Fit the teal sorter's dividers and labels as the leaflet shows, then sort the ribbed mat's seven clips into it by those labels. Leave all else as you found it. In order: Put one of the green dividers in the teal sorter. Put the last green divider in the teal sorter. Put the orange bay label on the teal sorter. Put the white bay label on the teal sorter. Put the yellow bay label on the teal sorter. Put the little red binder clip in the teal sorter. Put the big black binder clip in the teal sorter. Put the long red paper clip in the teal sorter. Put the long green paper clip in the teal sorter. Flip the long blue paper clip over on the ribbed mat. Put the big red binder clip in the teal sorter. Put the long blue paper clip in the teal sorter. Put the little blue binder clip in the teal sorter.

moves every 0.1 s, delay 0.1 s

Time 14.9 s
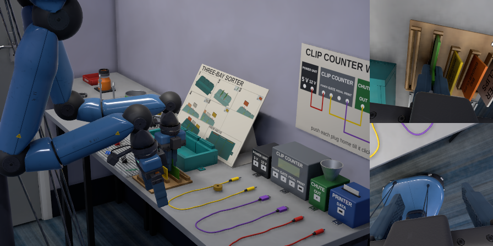C519 R483672596520598507536500407094e396632573 L489695690500600500415500447006e409636684

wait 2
L500491500
L500481500
L500473500
L500468501500498500500
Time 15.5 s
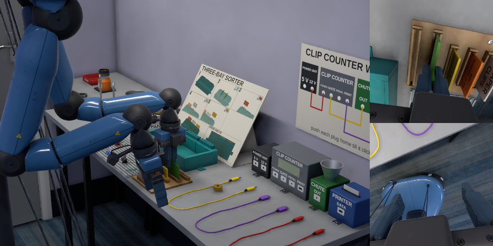C519 R483672596520598507536500407094e396632573 L489689690500600500415500447006e409636684

L502472506500489500500
L504481513500478501500
L507490525500468501500
L509497535500462500500
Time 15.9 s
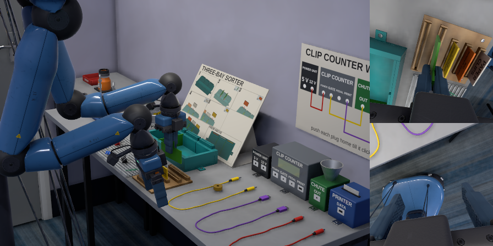C519 R483672596520598507536500407094e396632573 L490679695500600500430500428006e413635685

L510500539500460500500
L511500539501460500500
L511500539501459500500
L510499539501459500500
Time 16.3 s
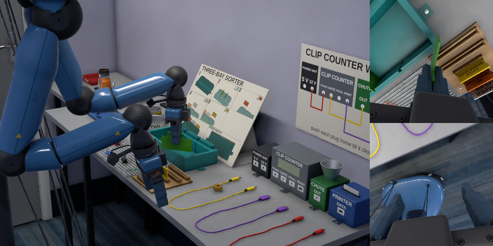C519 R483672597520598507536500407094e396632573 L495679712500600500485500401006e420633691

L510499539501459500500
L510500537500462500500
L508505529500472499500
L505510518501483499500
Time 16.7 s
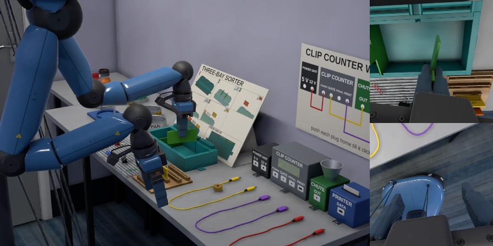C519 R483672596520598507536500407094e396632573 L499679729499600500543500410006e427629698

L502507508501492500500
hold
hold
hold
